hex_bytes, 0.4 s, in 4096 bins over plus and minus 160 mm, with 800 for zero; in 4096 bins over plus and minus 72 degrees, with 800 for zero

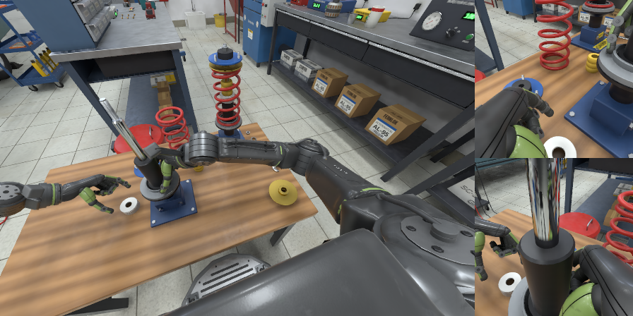R -241 425 271, -49 81 -33, -57 0 82, 50, tips 16 2 125, 15 90 126, 6 45 63, -10 43 55, -22 41 51. L -398 504 248, 57 81 -11, -18 0 -98, 52, tips 15 -1 125, 15 -93 125, 6 -44 74, -10 -40 66, -22 -39 60. Base. Camera 1205, 0 77 64, 100 0 0

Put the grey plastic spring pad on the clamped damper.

7F980A7F18008008007097FB6E27FF7F59138008008008008008008008008008006E08049B180080080075A800800800800800800800800800800800800800800800800800800
